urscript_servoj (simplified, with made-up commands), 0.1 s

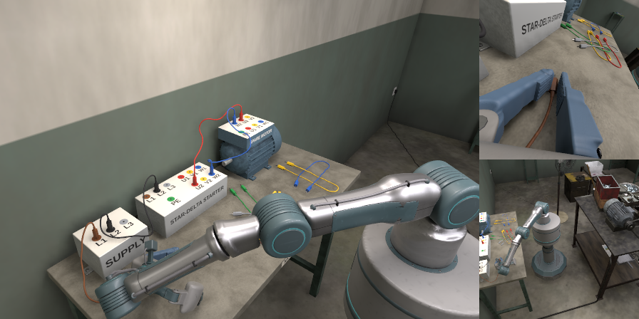R joints -69 88 30 -49 109 -47, 412 511 20, 46 -80 -39, -86 -50 2, 11. Torso joints 179. Base. Camera -196 765 731, 70 -50 -52, -56 -83 4
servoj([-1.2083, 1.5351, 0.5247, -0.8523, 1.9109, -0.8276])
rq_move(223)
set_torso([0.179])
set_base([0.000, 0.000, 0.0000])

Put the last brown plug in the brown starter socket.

servoj([-1.2071, 1.5385, 0.5231, -0.8522, 1.9117, -0.8275])
rq_move(240)
set_base([0.000, 0.000, -0.0001])
